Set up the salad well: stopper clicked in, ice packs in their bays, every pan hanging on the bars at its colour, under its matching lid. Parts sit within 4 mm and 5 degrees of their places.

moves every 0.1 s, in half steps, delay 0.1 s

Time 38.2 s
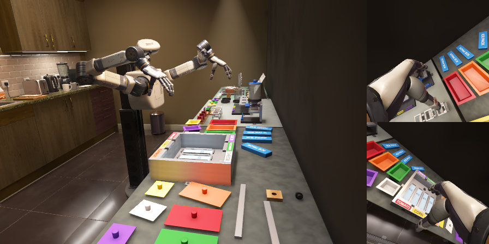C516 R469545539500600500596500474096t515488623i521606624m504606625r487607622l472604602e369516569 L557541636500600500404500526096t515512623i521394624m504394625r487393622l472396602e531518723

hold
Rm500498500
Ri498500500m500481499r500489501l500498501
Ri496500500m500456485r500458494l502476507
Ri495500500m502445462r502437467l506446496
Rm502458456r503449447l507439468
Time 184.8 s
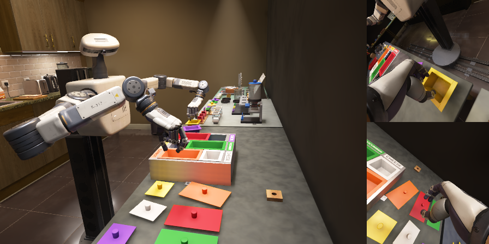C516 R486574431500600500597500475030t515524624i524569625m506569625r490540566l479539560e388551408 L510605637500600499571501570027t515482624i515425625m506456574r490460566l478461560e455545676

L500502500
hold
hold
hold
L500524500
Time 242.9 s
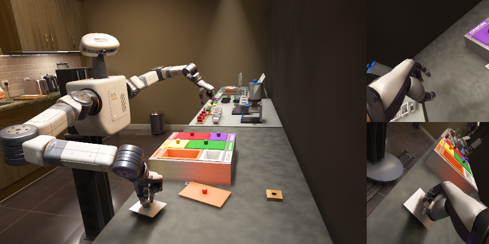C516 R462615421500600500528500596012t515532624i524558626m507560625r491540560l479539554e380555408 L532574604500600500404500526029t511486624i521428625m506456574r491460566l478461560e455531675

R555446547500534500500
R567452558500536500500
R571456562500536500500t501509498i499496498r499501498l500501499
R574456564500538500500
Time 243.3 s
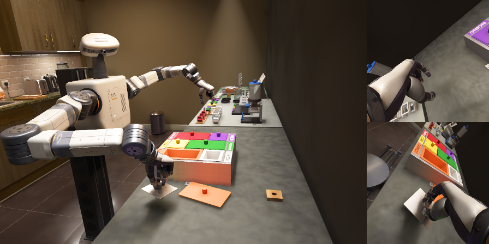C516 R472605430500600500547501588012t515532624i524558626m506560625r491540558l479540553e383555408 L532574604500600500404500526029t511486624i521428625m506456574r491460566l478461560e455531675

R571456562500538500500l500501499
R571456562502536498500t501510497r500501499l500501499
R571456562502538498500
R571456562500538500500r500502499e567500508
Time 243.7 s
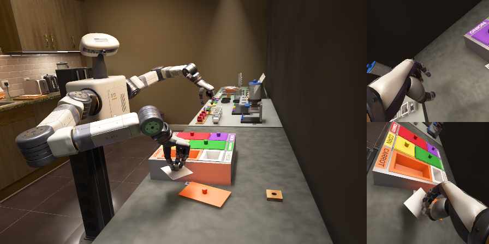C516 R489595445500600500571500571012t515532624i524558625m506560625r490542556l478541551e393557409 L532574604500600500404500526029t511486624i521428625m506456574r491460566l478461560e455531675

R571458562500538500500i499495498m500494498e573496512
R573456562500538500500e581494518
R574456564500538500500
R571456562500538500500
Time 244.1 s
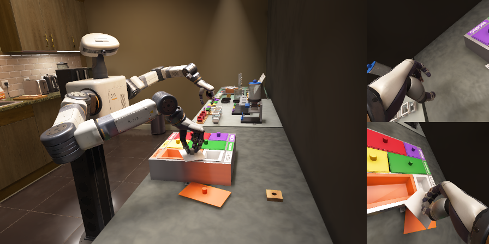C516 R504586458500600500587500549011t516532624i524558625m506560625r490543556l478542551e409557412 L532574604500600500404500526029t511486624i521428625m506456574r491460566l478461560e455531675

R567462560500536498500
R563472557500536498500
R553494547500538500500t500511497
R542520536500538500500i498495499
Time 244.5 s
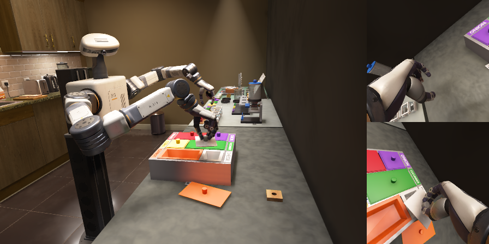C516 R518579470500600500597500524011t516532624i524558625m506560625r490543556l478542551e427555419 L532574605500600500404500526029t511486624i521428625m506456574r491460566l478461560e455531675

R525550523500534500500
R511572509500528500500
R502566504500520500500
R500536500
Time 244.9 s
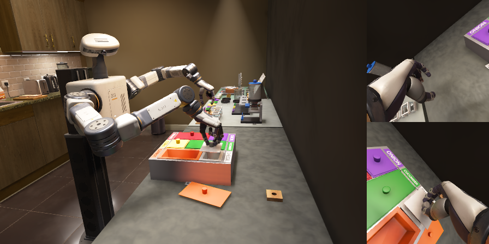C516 R522590475499600500600501501012t515532624i523558625m506560626r490543556l478542551e434558424 L532574604500600500404500526029t511486624i521428625m506456574r491460566l478461560e455531675

R500510500500502498500
hold
hold
R500508500500498500500e498496498
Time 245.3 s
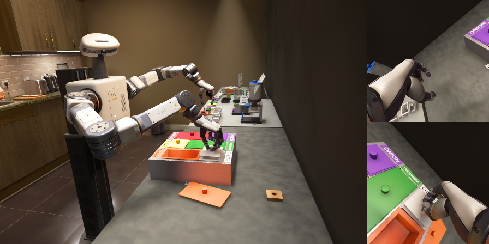C516 R522593475500600500600500499012t515532624i523558625m506560626r490543556l478542551e434561424 L532574605500600500404500526029t511486624i521428625m506456574r491460566l478461560e455531675

R500518500500496500500
R500520500t500509498
R500516500t500507498i500496498m500495498
hold
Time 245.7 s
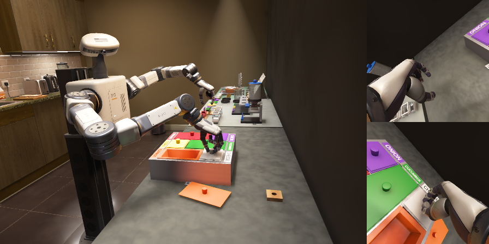C516 R522596475500600500600500501012t515532624i523558625m506560625r490543556l478542551e433561424 L532574604500600500404500526029t511486624i521428625m506456574r491460566l478461560e455531675

Rm500496498
Rt500508498i499497499
hold
hold
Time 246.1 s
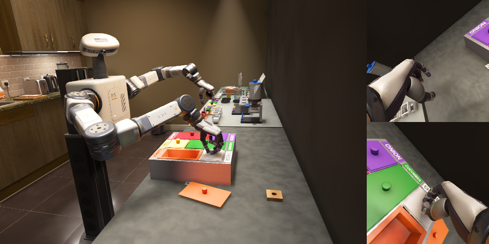C516 R523596475500600500600500501012t515532624i524558625m506560625r490543556l478542551e433562424 L532574604500600500404500526029t511486624i521428625m506456574r491460566l478461560e455531675

Rt500504499i500498499m500498499
Rt500499500i500499500m500499500
Rt500498500i500502500m500502500
Rt500496500i500504500m500504500
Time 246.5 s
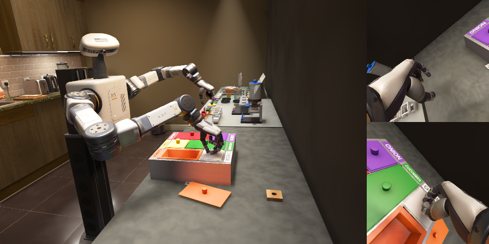C516 R522596475500600500600500501014t515531624i524558625m506560626r490543556l478542551e433562424 L532574604500600500404500526029t511486624i521428625m506456574r491460566l478461560e455531675

Rt500491500i500511500m500511500r500499502l500499501
Rt500492500i500511500r500497503l500499503
Rt500496500i500507500m500506500r500498506l500499503
R500492500i500503500r500499504l501498506
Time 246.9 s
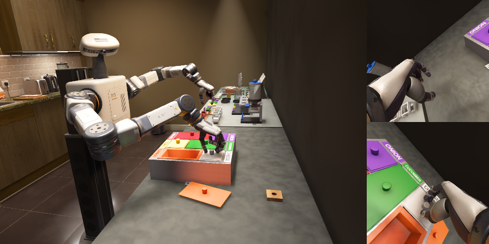C516 R522596475500600500600500501032t515523624i524569625m506570626r490541558l478541553e433562424 L532574604500600500404500526029t511486624i521428625m506456574r491460566l478461560e455531675

R500468500
R498450492r500500502l500500503
R488464465r500500502l500500502
R476494435500502500500r500500502l500500502
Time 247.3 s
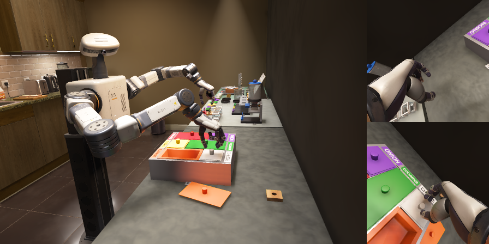C516 R522589473500600500600500501033t515523624i524570625m506571625r490541562l478539558e433559423 L532574605500600500404500526029t511486624i521428625m506456574r491460566l478461560e455531675

R469520414500504500500r500500502
R467532404r500500502
R467538402500502500500r500500502e424502466
R467540408500502500500e430496472
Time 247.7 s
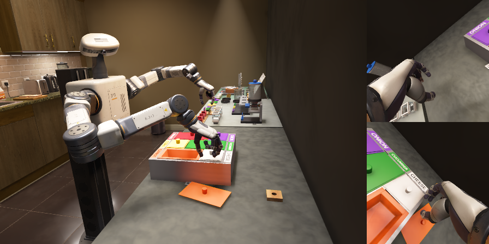C516 R516594455500600500600500499033t515523624i524570625m506571625r490540565l478539560e422560417 L532574604500600500404500526029t511486624i521428625m506456574r491460566l478461560e455531675

R474552423500504500500
R481566443
R490572470
R497566490500502500500
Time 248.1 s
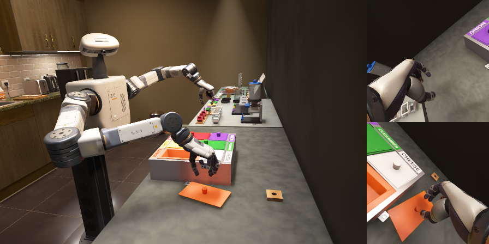C516 R511605441500600500600500497033t515523624i524570625m506571625r490540566l479539560e410561412 L532573604500600500404501526029t511486624i521428625m506456574r491460566l478461560e455531675

R500540500
hold
hold
R500502500t500502500m500499500
R500518500t500505500i500496500m500495500
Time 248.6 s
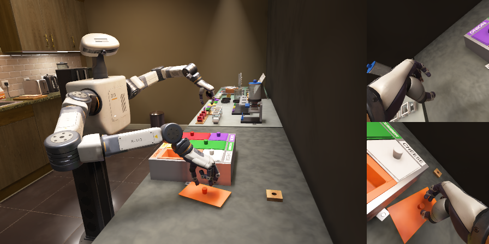C516 R511612440500600500600500496033t515523624i524570625m506571625r490540566l479539560e408564413 L532574604500600500404500526029t511486624i521428625m506456574r491460566l478461560e455531675

R502534502t500505500
R502536502t500505500i500496500m500495500
R502526500t500505500i500496500m500495500
Rt500504500i500496500m500495500
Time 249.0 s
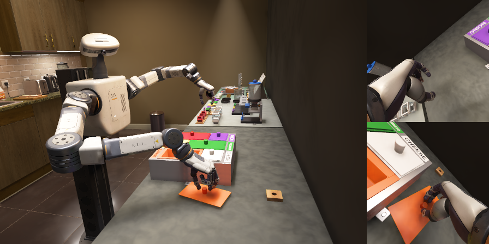C516 R511617441500600500600500496024t515527624i524567625m506566625r490540566l479539560e409566413 L532574604500600500404500526029t511486624i521428625m506456574r491460566l478461560e455531675

Rt500504500i500496500m500495500
R500500500t500505500i500496500m500495500
Rt500500499i500496500m500494500
Rt500499499i500496500m500500499
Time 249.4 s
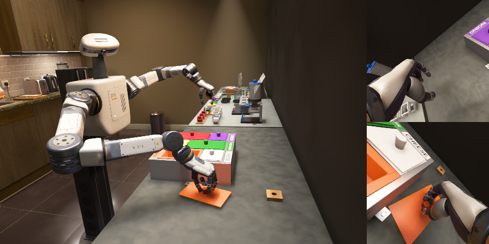C516 R511619440500600500600500496015t515532625i524562625m506561626r490540566l479539560e409566413 L532574604500600500404500526029t511486624i521428625m506456574r491460566l478461560e455531675

Ri500495500
Ri500495500
Rt500504499i499499499m500496499
Rt501509498i499499499m500494499r500500498l500500498
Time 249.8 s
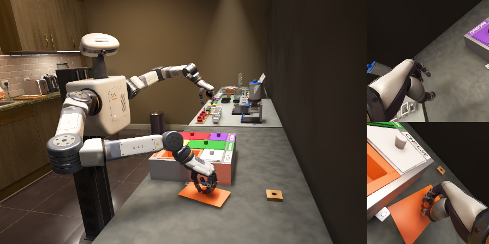C516 R511619440500600500600500496015t515530624i524558626m506560625r490540566l479539560e409566413 L532574604500600500404500526029t511486624i521428625m506456574r491460566l478461560e455531675

Rt501508498m500495499r500500497l501500497
Rt501508498i499498499
R500484500i499497499r500500497l501501497
R500458500500498502500r500500497
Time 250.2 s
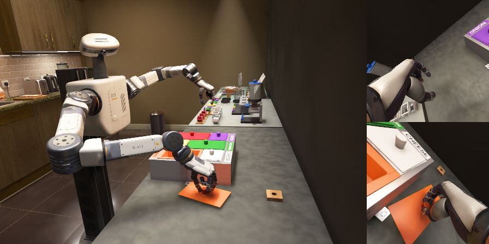C516 R511619440500600500600500496013t515531624i524559625m506558625r490540563l479539557e409566413 L532574604500600500404500526029t511486624i521428625m506456574r491460566l478461560e455531675

R500428502500494500500m500496498l500500498
R500404502500492500500r500500497l500500498
R496396504500490500500t500508498m500495498l500500498e504462494
R493402512500488500500t500510498i499496499r500501497l500501498e508460496
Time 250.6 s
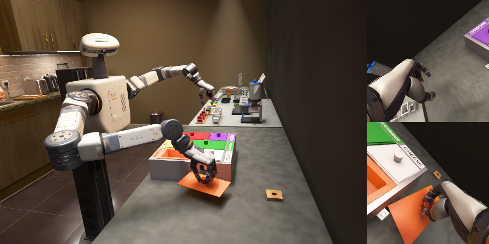C516 R511609441500600500600500499013t515531624i524559625m506558625r490540561l479540555e409562412 L532574604500600500404500526029t511486624i521428625m506456574r491460566l478461560e455531675

R487418525500488500500t500511497i499495498m499494497l500501498
R484434537500488500500
R477452549500488500500r499501498l500501499
R471470562500488500500m500494498l500501499
